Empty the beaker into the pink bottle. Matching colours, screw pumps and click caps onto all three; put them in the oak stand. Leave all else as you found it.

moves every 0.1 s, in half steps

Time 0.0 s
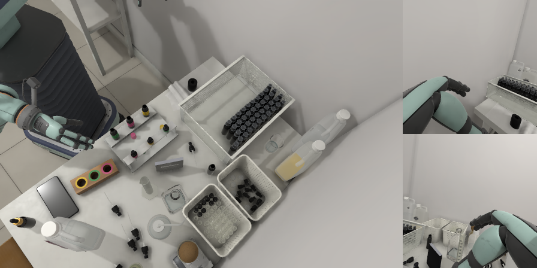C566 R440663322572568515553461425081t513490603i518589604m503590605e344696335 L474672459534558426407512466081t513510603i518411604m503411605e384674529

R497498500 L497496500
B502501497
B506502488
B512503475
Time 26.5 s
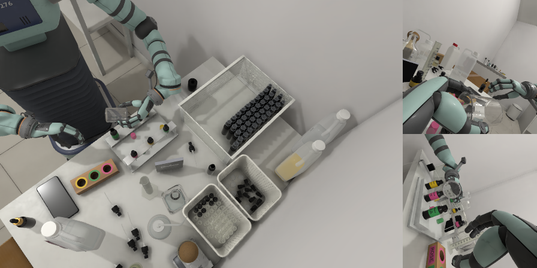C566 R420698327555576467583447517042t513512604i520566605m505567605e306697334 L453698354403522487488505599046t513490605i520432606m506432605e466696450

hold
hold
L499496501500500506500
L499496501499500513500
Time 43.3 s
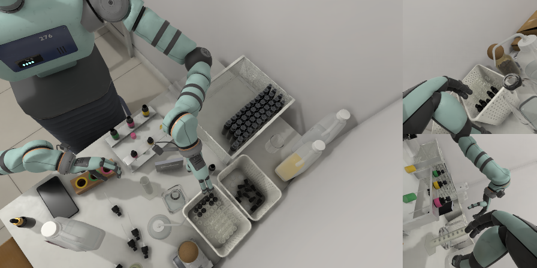C566 R453698301556576467583447518042t513512604i520566605m505567605e339697308 L518687297505599487439513578069t513502604i520421605m505420606e516668391

hold
hold
hold
L501498501
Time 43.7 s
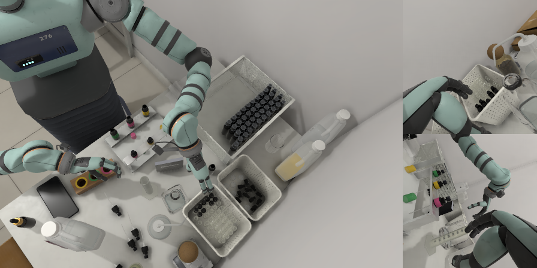C566 R453698301556576467583447518042t513512604i520566605m505567605e339697308 L518687297505599487439513578069t513502604i520421605m505420606e516668391

hold
hold
hold
B497498502
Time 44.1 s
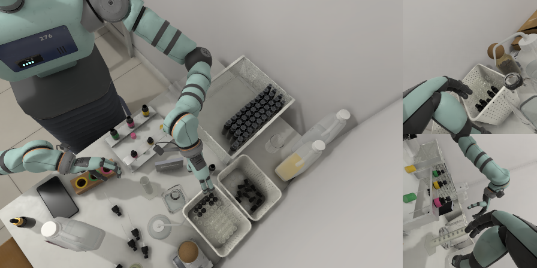C566 R453698301556576467583447518042t513512604i520566605m505567605e339697308 L519687297505599487439513578069t513502604i520421605m505420606e516668392

B488493509
B475486519
B463479527
B455474533
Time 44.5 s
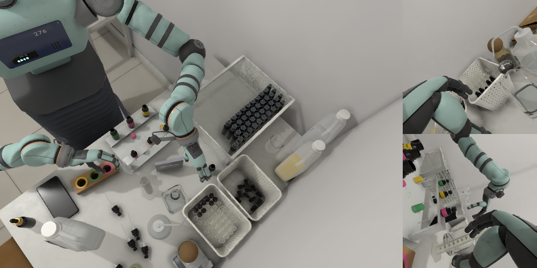C566 R449698309557577470582447522042t513512604i520566605m505567605e334697312 L515688309505599488435513575069t513502604i520421605m505420606e507667404

B450471537
B450471537
B454473535
B461478530
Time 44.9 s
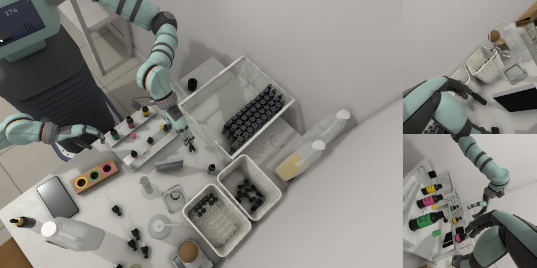C566 R437698327560576476579447530042t513512604i520566605m505567605e323697317 L503686333507599488428514568069t513502604i520421605m505420606e484668428

B471484522
B484491512
hold
hold
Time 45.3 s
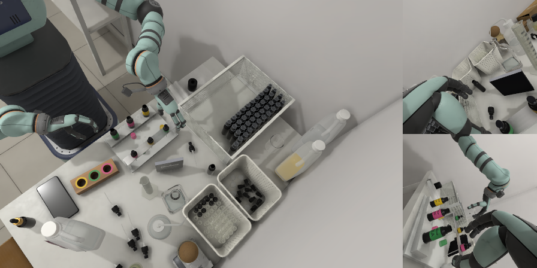C566 R430698336561576479578447534042t513512604i520566605m505567605e318696319 L496687345508599488424514564069t513502604i520421605m505420606e474668437

hold
hold
hold
hold
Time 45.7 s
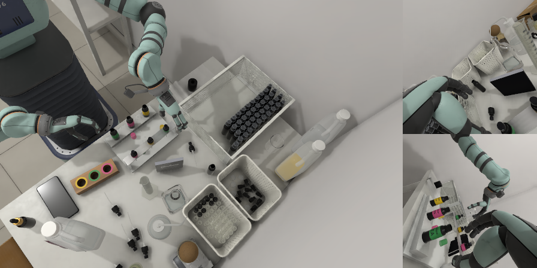C566 R432698335561576479578447534042t513512604i520566605m505567605e318697319 L497687345508599488424513564069t513502604i520421605m505420606e475668437

hold
hold
hold
hold
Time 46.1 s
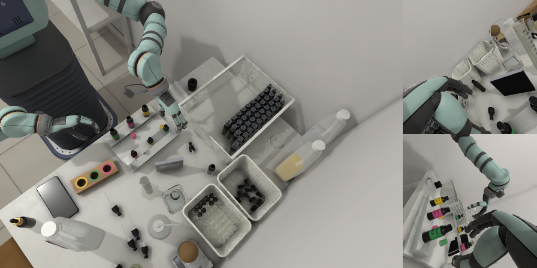C566 R431698335561576479578447534042t513512604i520566605m505567605e318697319 L497687345508599488424513564069t513502604i520421605m505420606e475668437

R501502514487498499500t500495500i500505500m500505500 L489504503506508503500t500495500i500505500m500505500
R505508524473498500500t500494500i500506500m500506500 L480514504512516505500t500489500i500510500m500510500
R507510528467496500500 L478522504515520508500t500488500i500512500m500512500
R509512532465496500500 L478526504516522509500t500499500i501500500m500501500
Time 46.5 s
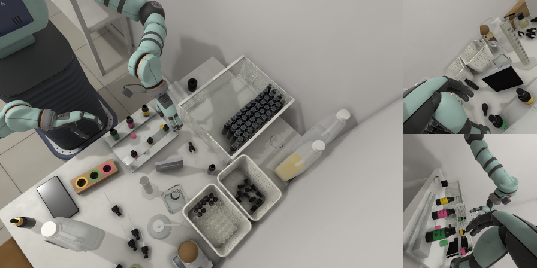C566 R432699338561573470577452542051t513508604i520571605m505571605e321699322 L494690345504600494429508570055t513495605i520428605m505427606e475667437

R507512534463496499500 L485526502510516507500t500495500i500502500m500502499
R507512534463496499500 L492524500t500499500i500502500m500503500
R507514534462496501500 L496514502t500496500m500505500
R509514532462496501500 Lt500499500i500501500m500501500
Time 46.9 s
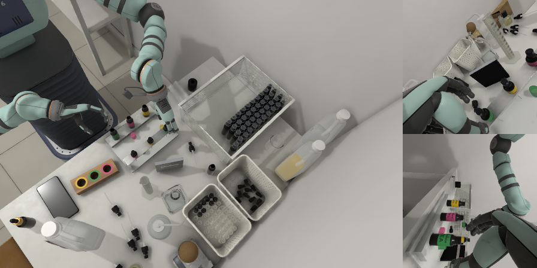C566 R435703346563560451575468557054t513506604i520572605m505573605e324702328 L492696346500600500436500577046t513490605i520432605m505432605e474669437

R509514532463494499500 Lt500494500i500502500m500502500
R509514532463494499500 L497496500t500499500
R509514532462496501500 Lt500498500
R507514531465496500500 Lt500494499i500504499m500504499
